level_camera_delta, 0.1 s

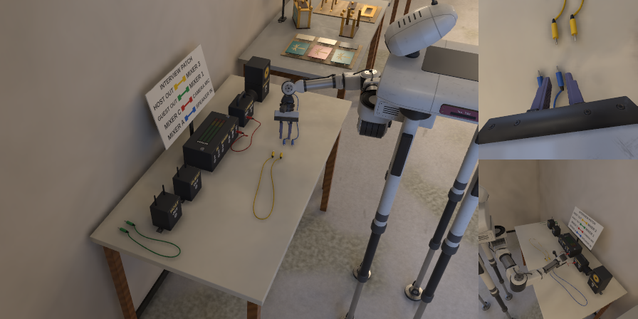R 212 1326 1704, -6 87 -49, -99 0 11, 26. Base. Camera 1361, 0 65 76, 100 0 0

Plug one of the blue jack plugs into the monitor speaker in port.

R499512499500498500500
